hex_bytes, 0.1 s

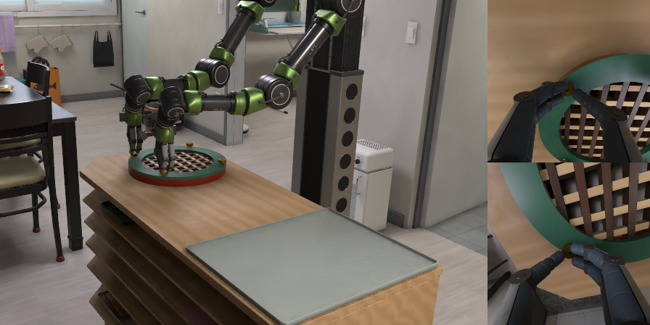R -368 624 1969, 0 100 -1, 43 -1 -90, 9, tips 0 -15 146, 12 11 146, -12 11 146. L -239 624 1787, -1 100 -1, -52 0 85, 9, tips 0 14 146, 12 -10 146, -12 -14 147. Base. Camera 1527, 1 32 95, 100 -3 0

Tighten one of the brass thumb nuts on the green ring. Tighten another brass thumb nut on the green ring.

7FF7FC7F1800800800D858007C58008008437FB8008467F97FE8037EE800800800E3680082C8018007B88018007D67FF800800800
